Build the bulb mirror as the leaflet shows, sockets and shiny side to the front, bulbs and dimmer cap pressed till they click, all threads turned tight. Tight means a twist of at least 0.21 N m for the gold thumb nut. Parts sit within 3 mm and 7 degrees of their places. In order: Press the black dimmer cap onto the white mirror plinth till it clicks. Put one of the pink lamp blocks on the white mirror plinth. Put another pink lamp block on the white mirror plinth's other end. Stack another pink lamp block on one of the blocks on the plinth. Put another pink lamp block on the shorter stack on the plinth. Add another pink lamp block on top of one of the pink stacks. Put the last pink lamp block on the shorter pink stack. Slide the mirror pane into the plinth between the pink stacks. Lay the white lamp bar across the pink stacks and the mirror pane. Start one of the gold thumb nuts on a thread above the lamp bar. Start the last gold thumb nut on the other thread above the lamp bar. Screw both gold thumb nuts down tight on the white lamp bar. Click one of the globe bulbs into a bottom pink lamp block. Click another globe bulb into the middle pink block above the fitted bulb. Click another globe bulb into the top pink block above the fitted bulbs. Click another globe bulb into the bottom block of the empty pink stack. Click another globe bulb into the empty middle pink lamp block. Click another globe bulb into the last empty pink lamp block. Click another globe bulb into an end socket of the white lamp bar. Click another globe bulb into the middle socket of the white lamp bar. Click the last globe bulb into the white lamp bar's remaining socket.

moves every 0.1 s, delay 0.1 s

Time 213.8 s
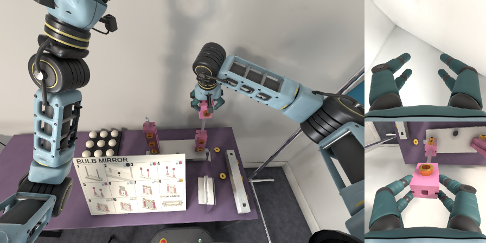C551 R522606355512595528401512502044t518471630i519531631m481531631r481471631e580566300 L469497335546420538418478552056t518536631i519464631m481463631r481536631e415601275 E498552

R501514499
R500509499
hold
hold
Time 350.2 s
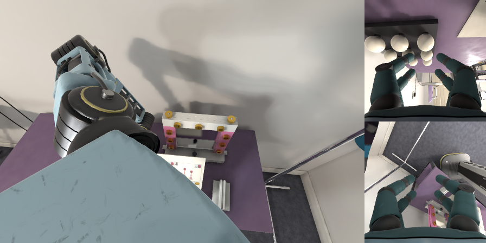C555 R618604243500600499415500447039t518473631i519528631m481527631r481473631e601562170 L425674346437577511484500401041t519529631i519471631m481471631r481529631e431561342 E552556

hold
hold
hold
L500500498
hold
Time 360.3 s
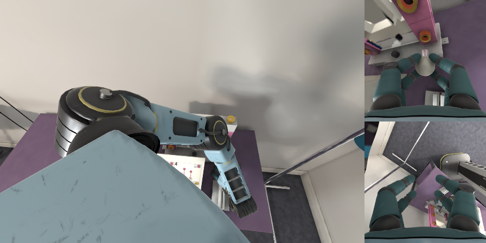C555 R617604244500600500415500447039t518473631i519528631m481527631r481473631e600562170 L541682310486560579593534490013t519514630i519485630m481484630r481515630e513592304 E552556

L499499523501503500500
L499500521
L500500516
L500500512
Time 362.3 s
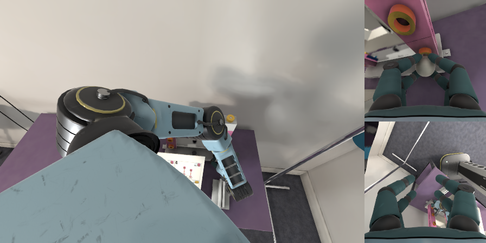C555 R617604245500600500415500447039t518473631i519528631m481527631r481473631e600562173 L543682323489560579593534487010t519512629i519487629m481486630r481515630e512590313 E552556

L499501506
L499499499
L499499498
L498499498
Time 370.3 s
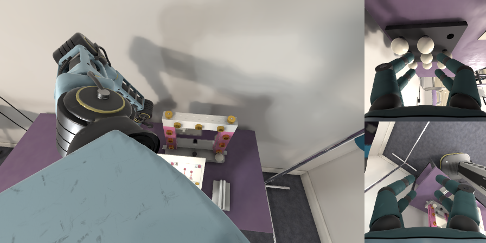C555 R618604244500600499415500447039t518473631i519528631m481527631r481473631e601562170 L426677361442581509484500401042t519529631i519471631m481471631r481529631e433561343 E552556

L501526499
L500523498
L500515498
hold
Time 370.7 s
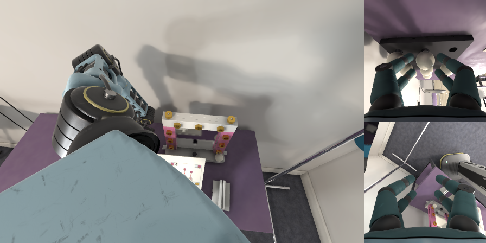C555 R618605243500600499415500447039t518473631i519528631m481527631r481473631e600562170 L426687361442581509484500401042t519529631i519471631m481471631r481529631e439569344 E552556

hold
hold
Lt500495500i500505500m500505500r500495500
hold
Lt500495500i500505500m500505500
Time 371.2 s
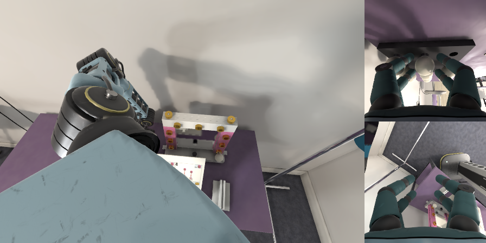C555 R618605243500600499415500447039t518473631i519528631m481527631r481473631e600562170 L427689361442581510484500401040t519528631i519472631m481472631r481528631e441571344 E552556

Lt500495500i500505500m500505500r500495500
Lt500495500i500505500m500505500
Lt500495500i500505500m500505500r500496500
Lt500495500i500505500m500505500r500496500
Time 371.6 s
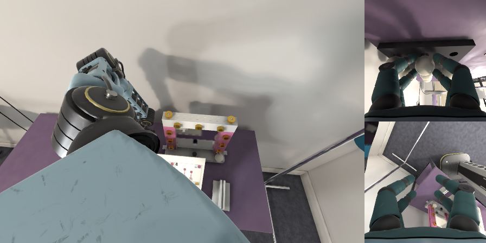C555 R618605243500600499415500447039t518473631i519528631m481527631r481473631e600562170 L427689361442581510484500401027t519521631i519478631m481478631r481522631e441571344 E552556

Lt500495500i500505500m500505500r500496500
Lt500495500i500505500m500505500r500496500
Lt499500500i500505500m500501500r500496500
Lt500499499i500501499m500502499r500499500
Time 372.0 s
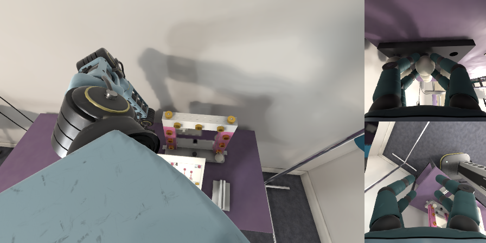C555 R618605243500600499415500447039t518473631i519528631m481527631r481473631e600562170 L427689361442581510484500401018t519516631i519483631m481483632r481518631e441571344 E552556

Lt500494498i500507497m500508497r500494498
Lt500490496i500512495m500514494r500489495
Lt500488496i500517494m500518493r500484494
Li500516494
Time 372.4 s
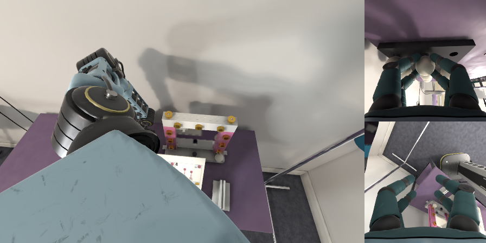C555 R618605243500600499415500447039t518473631i519528631m481527631r481473631e600562170 L427689361442581510484500401015t519515631i519484631m481484631r481517631e441571344 E552556

Lm500516494
hold
hold
L500486500
L500471500
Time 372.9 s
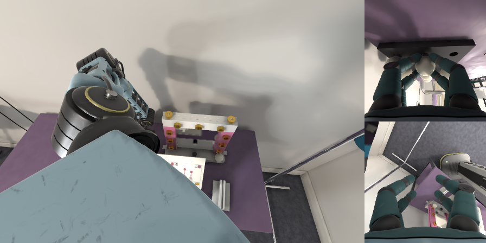C555 R618605243500600499415500447039t518473631i519528631m481527631r481473631e600562170 L427689361442581510484500401013t519514630i519485631m481485631r481516630e441571344 E552556

L500456500
L502447500500500498500
L509440504499498493500
L517436508498496487500
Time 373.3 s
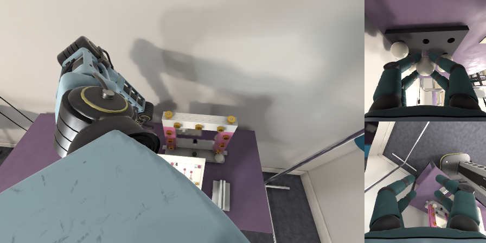C555 R618605243500600499415499447039t518473631i519528631m481527631r481473631e600562170 L427676361443581510484500401013t519514630i519485631m481485631r481516630e432561342 E552556

L524434509499493483500
L529433507500490481500e459470462
L533434500501486482500
L535436493502481483500
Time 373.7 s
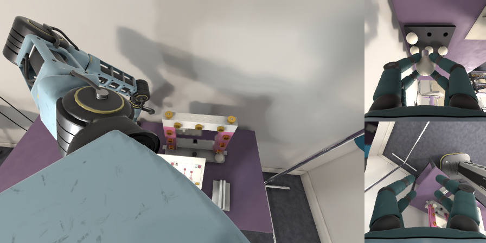C555 R618605243500600499415499447039t518473631i519528631m481527631r481473631e601562170 L435654364458590505491502400013t519514631i519485631m481485631r481516630e417547332 E552556

L537437488503478485500
L537437486503476486500
L538438485502475487500e487498478
L539439484501474488500e489503483
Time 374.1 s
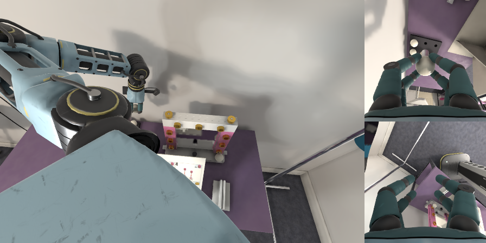C555 R618604244500600499415499447039t518473631i519528631m481527631r481473631e601562170 L448632361475597501516504401013t519514631i519485631m481485631r481516630e408541321 E552556

L543442483500474490500
L547446482499475492500
L553454481498476495500
L558460480498477498500
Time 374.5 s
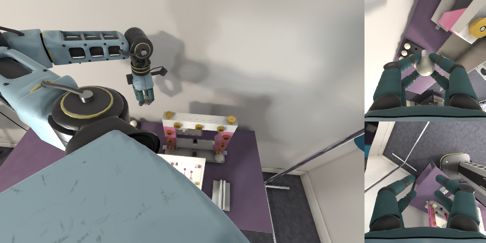C555 R618605244500600499415500447039t518473631i519528631m481527631r481473631e601562170 L461615356487599497542502409012t519514631i519485631m481485631r481516630e406543318 E552556

L563468478497479502500
L566475477498481504500
L568484474500482505500
L568490470503482506500
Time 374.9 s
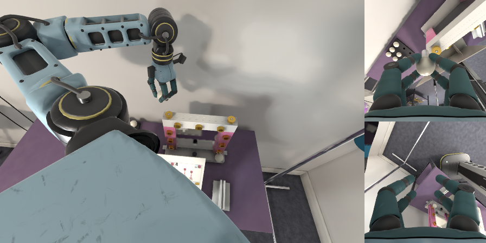C555 R618605244500600499415500447039t518473631i519528631m481527631r481473631e601562170 L484600348489599491566501425012t519514630i519485631m481485631r481516630e416546332 E552556

L566498464507483505500
L563504460510483504500
L559511456514484502500
L556516453516484500500e581513519
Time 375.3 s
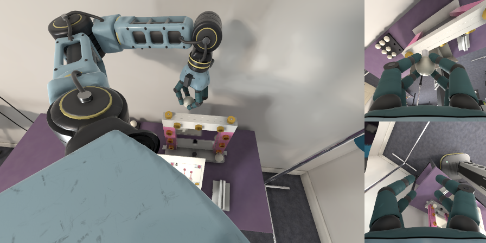C555 R618605243500600499415500447039t518473631i519528631m481527631r481473631e600562170 L506599337484599496580510441012t519514630i519485631m481485631r481516630e439551347 E552556

L554520450518485498500e584512511
L553523450519485497500e589503502
L551527451520486496500e593495491
L549532453522486495500e593486481
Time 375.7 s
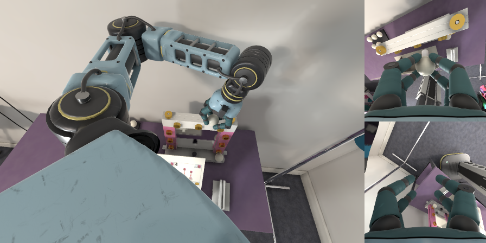C555 R618604243500600499415500447039t518473631i519528631m481527631r481473631e600562170 L525605321483598513589521460012t519514630i519485631m481485631r481516630e468554352 E552556

L543541458524488494500e592486468
L536551465527490493500i501515494m501515494r501485494e584498458
L525561477528494493500
L515568487528498492500
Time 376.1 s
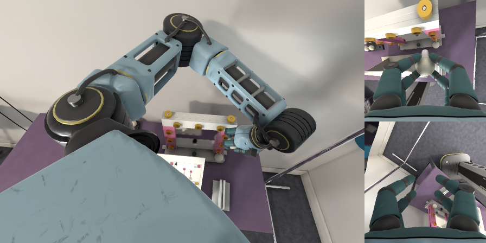C555 R617604243500600499415500447039t518473631i519528631m481527631r481473631e600561170 L541618307484591537595524480012t519514631i519485631m481485631r481516630e500550342 E552556

L504573498527501493500
L495573506525503494500
L490569511523504496500
L488563512521505497500
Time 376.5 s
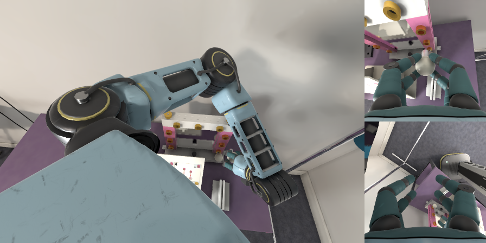C555 R617605243500600500415500447039t518473631i519528631m481527631r481473631e600562170 L545642305490575565597522490012t519514631i519485631m481485631r481516630e516564326 E552556

L489550511517505497500e502540473
L491538509512504497500
L493522506507503498500
Li501515494m501515495r501485494
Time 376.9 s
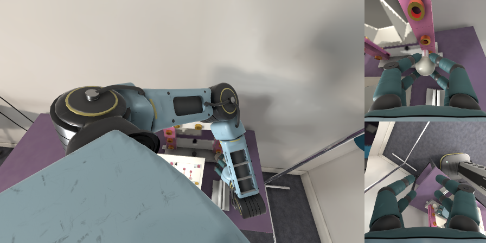C555 R617604243500600500415500447039t518473631i519528631m481527631r481473631e600562170 L542660309495560580597521490012t519514631i519485631m481485631r481516630e518577316 E552556

Li501515494m501514495r501485494
Li501515494m501515495r501485494
Li501515494m501515494r501485494
L499500500
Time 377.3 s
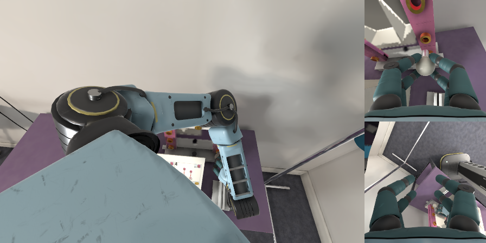C555 R617604243500600500415500447039t518473631i519528631m481527631r481473631e600562170 L541663309497557582597520489012t519514630i519485631m481485631r481516630e517579314 E552556

Li501515494m501515494r501485494
Lt499491497i501515494m501515494r501485494
Li501515494m501515494r501485494
Li501515494m501515494r501485494
Li501515494m501515494r501485494
Li501515494m501515494r501485494
L499500505i501515494m501515494r501485494
L499500513i501515494m501515494r501485494
L500499520501500500500i501515494m501515494r501485494
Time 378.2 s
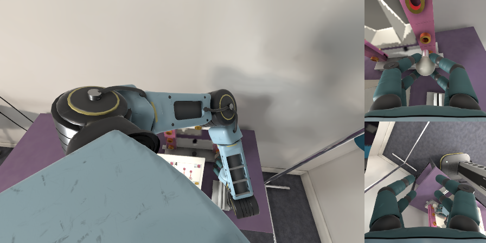C555 R617604243500600500415500447039t518473631i519528631m481527631r481473631e600562170 L541663310497557582597520489013t519514631i519485631m481485631r481516630e517579315 E552556

L500499521i501515494m501515494r501485494
L500499519i501515494m501515494r501485494
L500500514i501515494m502515494r501485494
L500499510i502515494m502515494r502485494
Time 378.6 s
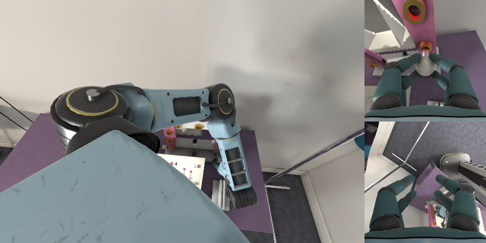C555 R617604243500600500415500447039t518473631i519528631m481527631r481473631e600562170 L542663317497557582597521489013t519514631i519485631m481485631r481516630e516578318 E552556

Li502515494m502515494r502485494
Li502515494m502515494r502485494
Lt499492497i502512495m502512495r502487495
L498500500t499494498i502510496m502510496r502490496
Li502510496m502510496r502490496
Li502510496m502510496r502490496
Li502510496m502510496r502490496
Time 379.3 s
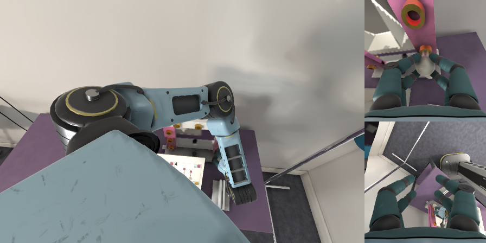C555 R617604243500600500415500447039t518473631i519528631m481527631r481473631e600562170 L542663319497557582597521489013t519515631i519485631m481485631r481516630e516577319 E552556

L498500501i502510496m502510496r502490496
L497500501i502510496m502510496r502490496
Li502510496m502510496r502490496
Li502510496m502510496r502490496
Lt499493498i502511496m502511496r502489496
Lt499492497i502512495m502513495r502487495
Lt499489496i502516493m502517493r502483493
L498500504t499481491i502527485m502528485r502473485
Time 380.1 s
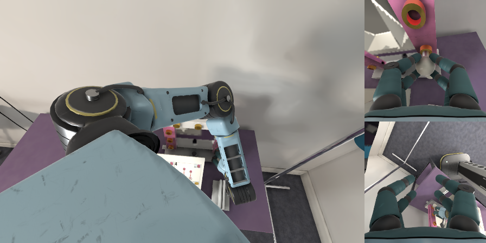C555 R617604243500600500415499447039t518473631i519528631m481527631r481473631e600562170 L542663319497557582597521489013t519515631i519485631m481485631r481516630e515577319 E552556

L498500507t499477487i501533479m501534479r501466479
L498501509t499477488i501533480m501534479r501467479
L498501509i501533480m501534480r501467480
L497501508i501533480m501533479r501467480
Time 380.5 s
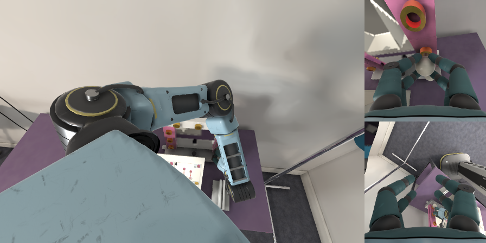C555 R617604244500600500415500447039t518473631i519528631m481527631r481473631e600562170 L542663321497557582597521489010t519513630i519486630m481486630r481514630e515577320 E552556

L498502510i501533479m501533479r501467479
L498502511i501533479m501533479r501467479
L498503513i501533479m501533479r501467479
Li501532480m501533479r501467479
